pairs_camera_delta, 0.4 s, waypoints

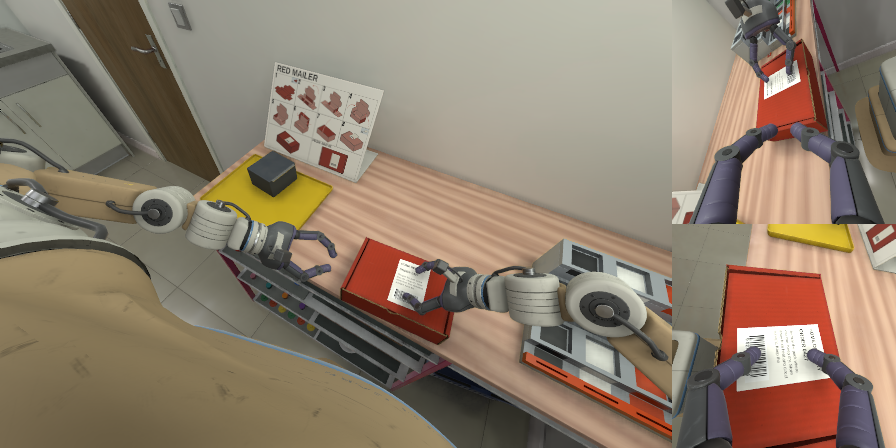R 180 136 585, -48 11 87, 52 -76 39, 53, tips 0 -35 145, 0 35 147. L -18 77 545, 82 32 47, -36 93 0, 14, tips 0 16 146, 0 -15 147. Base. Head 31 53. Camera 1521, 0 -60 -80

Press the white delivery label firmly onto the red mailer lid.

R: position x=+2 y=+4 z=+6 rotation rx=+0.4 ry=+0.9 rz=-0.5 grip=+3 thumb thumb_x=+0 thumb_y=-3 thumb_z=+2 index index_x=+0 index_y=+0 index_z=+0 | L: position x=+0 y=+1 z=-1 rotation rx=+0.1 ry=+0.0 rz=+0.0 grip=-1 thumb thumb_x=+0 thumb_y=+0 thumb_z=+1 index index_x=+0 index_y=+0 index_z=+0 | base forward=+0 left=+0 turn_left=+0.0
